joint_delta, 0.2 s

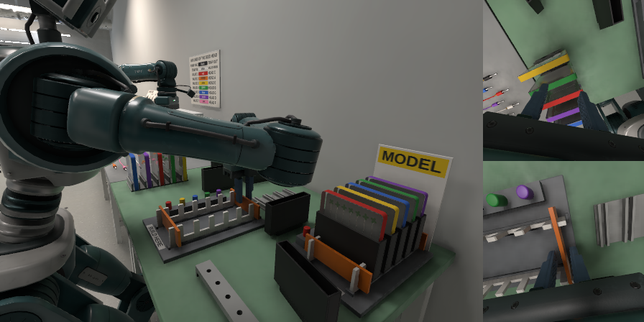R joints 77 36 -85 109 -101 91 -19, 418 -116 59, 1 0 -100, 100 1 1, 22. L joints 126 66 -110 130 -70 92 24, 329 251 209, -1 0 -100, -61 -79 1, 50. Torso joints 348. Base. Camera 54 -651 358, 53 80 -28, 84 -55 1

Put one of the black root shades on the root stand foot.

R524506517509529524501500 L467415485424487454539500 B500500500
